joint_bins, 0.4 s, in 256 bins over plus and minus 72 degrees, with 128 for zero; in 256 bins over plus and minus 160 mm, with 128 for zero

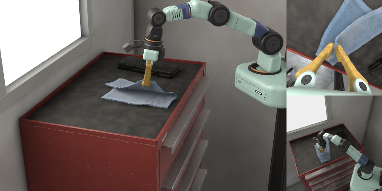R joints 13 53 45 0 73 17, 479 -100 71, 15 -4 -99, -50 -86 -5, 4. Torso joints 780. Camera 1143 1235 693, -40 -82 -41, -90 44 -1

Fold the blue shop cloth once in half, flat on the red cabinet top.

122 126 132 128 138 107 0 128
